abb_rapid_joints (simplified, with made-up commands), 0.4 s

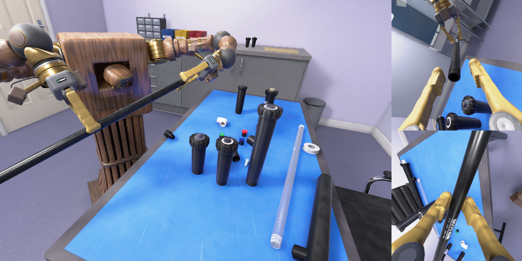R joints 84 44 117 109 74 81 144, 540 -145 190, 50 31 -81, -85 -4 -53, 20. L joints 114 60 67 105 -4 -37 56, 491 126 253, 19 -95 -23, -75 1 -66, 44. Torso joints 244. Camera 999 -163 418, -71 49 -50, 54 84 4
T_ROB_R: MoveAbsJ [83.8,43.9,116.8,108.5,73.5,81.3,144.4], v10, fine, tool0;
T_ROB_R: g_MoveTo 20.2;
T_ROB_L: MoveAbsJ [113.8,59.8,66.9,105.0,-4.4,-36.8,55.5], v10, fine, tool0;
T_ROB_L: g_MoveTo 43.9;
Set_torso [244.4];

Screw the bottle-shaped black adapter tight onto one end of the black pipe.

T_ROB_R: MoveAbsJ [83.9,43.8,116.8,108.6,73.6,81.4,144.4], v10, fine, tool0;
T_ROB_R: g_MoveTo 0.4;
T_ROB_L: MoveAbsJ [123.7,56.1,53.0,104.6,9.7,-37.3,102.1], v150, fine, tool0;
